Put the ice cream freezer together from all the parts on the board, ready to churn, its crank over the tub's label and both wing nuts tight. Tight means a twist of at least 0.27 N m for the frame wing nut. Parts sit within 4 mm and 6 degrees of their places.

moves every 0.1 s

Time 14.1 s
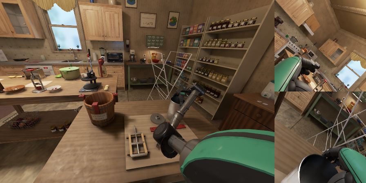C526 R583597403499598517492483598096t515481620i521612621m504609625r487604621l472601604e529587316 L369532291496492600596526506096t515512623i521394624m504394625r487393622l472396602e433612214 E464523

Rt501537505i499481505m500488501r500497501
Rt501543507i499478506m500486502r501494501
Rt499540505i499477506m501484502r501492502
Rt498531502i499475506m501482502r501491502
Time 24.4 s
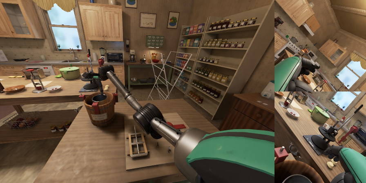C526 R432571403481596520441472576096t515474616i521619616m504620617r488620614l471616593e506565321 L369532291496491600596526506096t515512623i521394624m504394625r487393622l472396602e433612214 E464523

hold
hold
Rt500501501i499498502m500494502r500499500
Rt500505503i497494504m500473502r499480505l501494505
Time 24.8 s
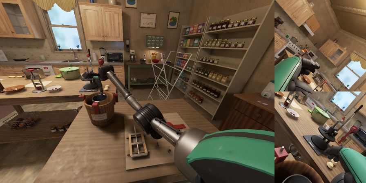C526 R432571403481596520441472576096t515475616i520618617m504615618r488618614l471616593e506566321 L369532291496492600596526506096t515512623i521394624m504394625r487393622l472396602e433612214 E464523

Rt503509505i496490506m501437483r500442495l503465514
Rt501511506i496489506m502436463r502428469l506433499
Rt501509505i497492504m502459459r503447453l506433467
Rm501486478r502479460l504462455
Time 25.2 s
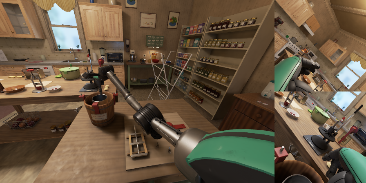C526 R432571403481596520441472576075t516487623i516607623m506546581r490541579l478541580e506566321 L369532291496492600596526506096t515512623i521394624m504394625r487393622l472396602e433612213 E464523

Rt499502501m500497493r501496481l502491469
Rm500499495l501500492
R497502502500499500500t499507502i500498501r500501497l501500496
R506501498499497501500t500512501i500493501
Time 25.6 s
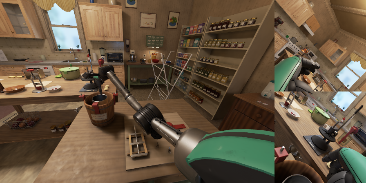C526 R432571402480596520440472575068t515491624i515603625m506544575r490540567l479539561e506566321 L369532291496492600596526506096t515512623i521394624m504394625r487393622l472396602e433612214 E464523

R518501492498493501500t500512501i500488501r500500499
R531500486498489501500t500510499i500487498
R540499482497487501500t500509494i500488491
R545499480496485501500t500511488i500488484
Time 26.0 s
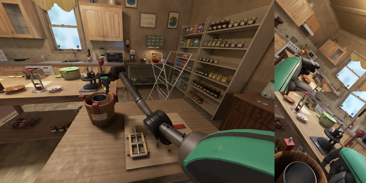C526 R446570396476596515430472566043t516507621i515584619m506544574r490540566l479539560e517574321 L369532291496491600596526506096t515512623i521394624m504394625r487393622l472396602e433612213 E464523

R547499479496484501500t501511484i501489486
R548499478496483501500t500509488i501490492
R547499478496483501500t500511493i501490497
R545503479496483501500t501510497i501494499
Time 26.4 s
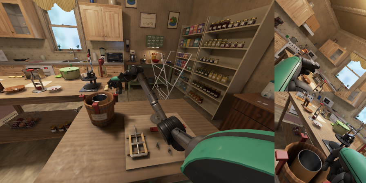C526 R466569386472596505417473549022t516520607i517571608m506544574r490540566l479539560e532581321 L369532291496491600596526506096t515512623i521394624m504394625r487393622l472396602e433612213 E464523

R541509481496483501500t501504499i501495500
R536518484496483501500
R530526487496483501500t500499500
R524536489496483501500t500501500
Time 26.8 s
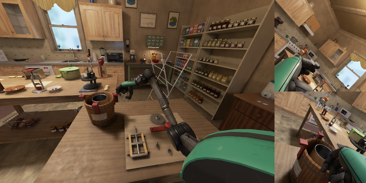C526 R481577378470595494409473530018t517523606i517568608m506544574r490540566l479539560e543586317 L369532291496492600596526506096t515512623i521394624m504394625r487393622l472396602e433612213 E464523

R519544492496483501500t500503500
R515551494496484501500t500502500i500497499r500500499
R513553495496484501500i500500499r500501500
R512555495496484501500t500501500i500501500
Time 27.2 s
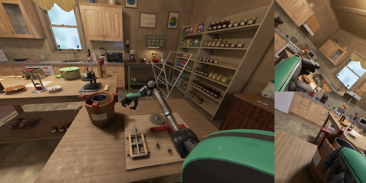C526 R488597375470594482405472509015t517525606i518567607m506544574r490540566l479539559e547590313 L369532291496492600596526506096t515512623i521394624m504394625r487393622l472396602e433612213 E464523

R512554495496484501500
R512554495497485501500
R512552495497486501500
R512548494498489501500r500499500
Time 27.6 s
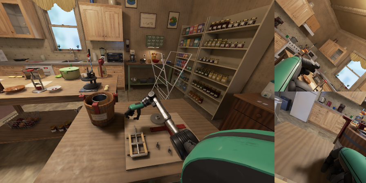C526 R494618372473592472405469491015t517526606i518568608m506544574r490541566l479539559e547591312 L369532291496492600596526506096t515512623i521394624m504394625r487393622l472396602e433612213 E464523

R511542494499493500500
R510534494
R508525496
R504515498
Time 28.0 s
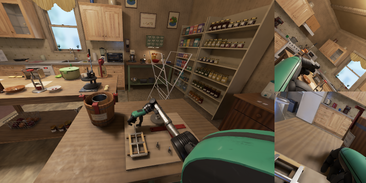C526 R498631370474592470406469487015t517526606i518568608m506544574r490540566l479539559e547593311 L369532291496491600596526506096t515512623i521394624m504394625r487393622l472396602e433612214 E464523

hold
hold
hold
R499502501
R500504502500499500500
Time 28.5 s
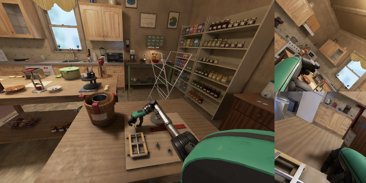C526 R498631370474592470406469487015t517526606i518568608m506544574r490540566l479539559e548593310 L369532291496491600596526506096t515512623i521394624m504394625r487393622l472396602e433612214 E464523

R500505503
R500505504
R500506503
R500506503
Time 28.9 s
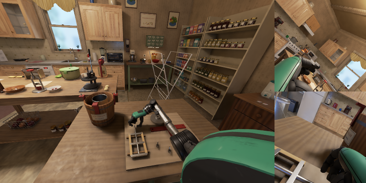C526 R499633371474592470406469486015t517526606i518568608m506544574r490540566l479539559e547592312 L369532291496492600596526506096t515512623i521394624m504394625r487393622l472396602e433612213 E464523

R500506502
R499506501
R499506501
R499506501
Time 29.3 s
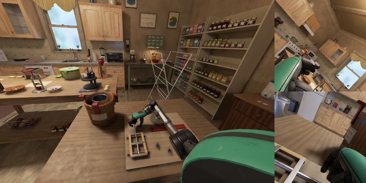C526 R499635372474592470406469486015t517526606i518568608m506544574r490540566l479539559e546591312 L369532291496492600596526506096t515512623i521394624m504394625r487393622l472396602e433612214 E464523

R499506500
R498506499
R498506500
R499506500
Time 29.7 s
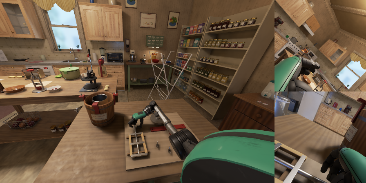C526 R499637372474592470406469486015t517526606i518568608m506544574r490540566l479539559e545591313 L369532291496491600596526506096t515512623i521394624m504394625r487393622l472396602e433612214 E464523

R499506500
R499506500
R498506500
R498506500
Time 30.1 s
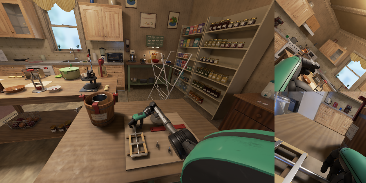C526 R499639372474592470406469486015t517526606i518568608m506544574r490540566l479539559e545591313 L369532291496492600596526506096t515512623i521394624m504394625r487393622l472396602e433612213 E464523

hold
R499501500
R499500500
hold
hold
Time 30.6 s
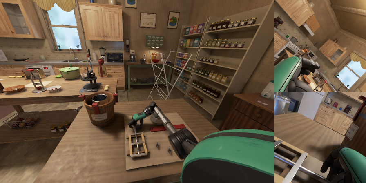C526 R499639372474592470406469486015t517526606i518568608m506544574r490540566l479539559e545591313 L369532291496492600596526506096t515512623i521394624m504394625r487393622l472396602e433612214 E464523

hold
hold
R499501499
R500501499
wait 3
Rt500505500i500495500
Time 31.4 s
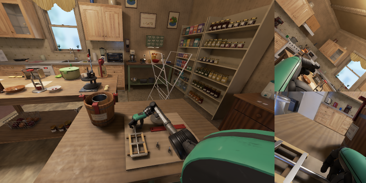C526 R500639372474592470406469486015t517526606i518568608m506544574r490540566l479539559e545591313 L369532291496491600596526506096t515512623i521394624m504394625r487393622l472396602e433612214 E464523

hold
Ri500495500
Ri501495500
Ri501495500
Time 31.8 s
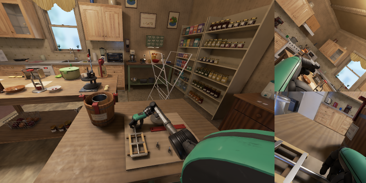C526 R500639372474592470406469486007t517531606i518562608m506544574r490540566l479539559e545591313 L369532291496492600596526506096t515512623i521394624m504394625r487393622l472396602e433612213 E464523

Rt501502500i501495500
Rt500503500i500495500
Rt500504500i500500499
Rt500504500
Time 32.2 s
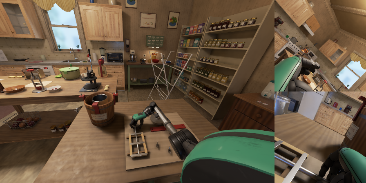C526 R500639372474592470406469486002t517534607i518557608m506544574r490540566l479539559e545591313 L369532291496491600596526506096t515512623i521394624m504394625r487393622l472396602e433612214 E464523

hold
Rt500501499i500496499
Rt501508495i502489495m500500498r500501498l500501498
Rt502515490i503483490m500500497r500500497l501500497
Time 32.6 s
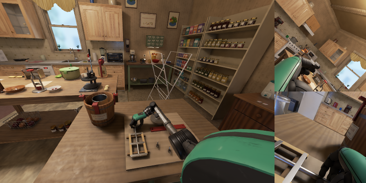C526 R500639372474592470406469486000t518537606i519556607m506544573r490540565l479539558e545591313 L369532291496492600596526506096t515512623i521394624m504394625r487393622l472396602e433612213 E464523

Rt502517489i503484489m500500497r500500497l501500497
Rt502518489i503483489m500500497r500500497l501500497
Rm500500497r500500497
Rm500500497r500500497l500500498
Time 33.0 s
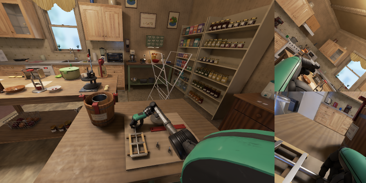C526 R500639372474592470406469486000t518537605i519556608m506544569r490540561l479539555e545591313 L369532291496491600596526506096t515512623i521394624m504394625r487393622l472396602e433612214 E464523

Ri504482488m500500497r500500497l500500498
hold
R498500500501499500500m500500497r500501497l500501498
R499496500505500500500
R499492499508500501500m500500497
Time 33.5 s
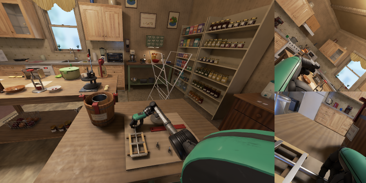C526 R500638372474593473406469485000t518537606i519555608m506544565r491541557l479540552e546592311 L369532291496492600596526506096t515512623i521394624m504394625r487393622l472396602e433612213 E464523

R499489499510500501500m500501498r499501499l500501499
R499487499510500502500
R499486499511500502500
R499484499512500502500i504483487r500502499l500501499
